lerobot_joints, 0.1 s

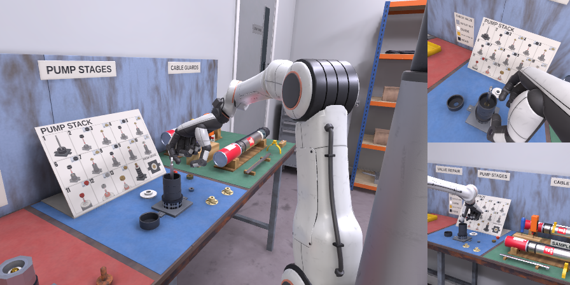R joints 25 10 94 20 82 -79, 596 -58 943, -14 33 -93, 91 41 0, 21, tips 24 36 155, 24 95 157, 9 62 105, -14 57 94, -30 55 85. Torso joints 307. Camera -103 382 1281, 75 -60 -30, -62 -79 3
{"j1.pos": 25.1, "j2.pos": 9.6, "j3.pos": 94.2, "j4.pos": 19.9, "j5.pos": 82.2, "j6.pos": -79.4, "grip.pos": 15, "thumb_x.pos": 23.9, "thumb_y.pos": 35.8, "thumb_z.pos": 154.9, "index_x.pos": 24.2, "index_y.pos": 94.5, "index_z.pos": 156.8, "middle_x.pos": 8.9, "middle_y.pos": 61.6, "middle_z.pos": 105.2, "ring_x.pos": -13.9, "ring_y.pos": 56.7, "ring_z.pos": 93.9, "little_x.pos": -30.2, "little_y.pos": 55.3, "little_z.pos": 84.6, "t1.pos": 307.2}

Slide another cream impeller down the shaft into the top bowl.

{"j1.pos": 29.7, "j2.pos": 10.0, "j3.pos": 95.6, "j4.pos": 19.3, "j5.pos": 84.7, "j6.pos": -84.9, "grip.pos": 10, "thumb_x.pos": 23.9, "thumb_y.pos": 41.8, "thumb_z.pos": 154.9, "index_x.pos": 24.2, "index_y.pos": 90.5, "index_z.pos": 156.8, "middle_x.pos": 8.9, "middle_y.pos": 61.9, "middle_z.pos": 104.6, "ring_x.pos": -13.9, "ring_y.pos": 56.7, "ring_z.pos": 93.9, "little_x.pos": -29.9, "little_y.pos": 55.2, "little_z.pos": 84.6, "t1.pos": 307.1}
